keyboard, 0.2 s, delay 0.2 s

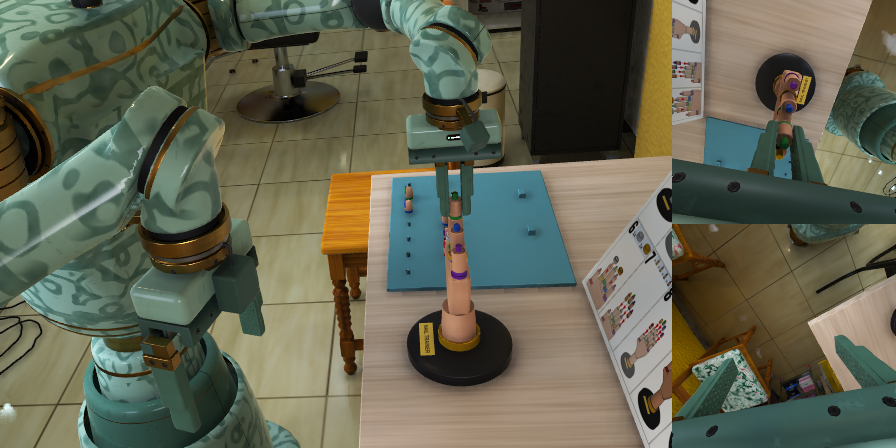R -146 419 464, 0 100 0, 36 0 93, 110. L 104 477 798, 1 100 -1, -100 1 7, 16. Base. Camera 1463, -6 52 85, 99 11 0

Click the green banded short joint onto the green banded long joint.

L> a1 r1 z13
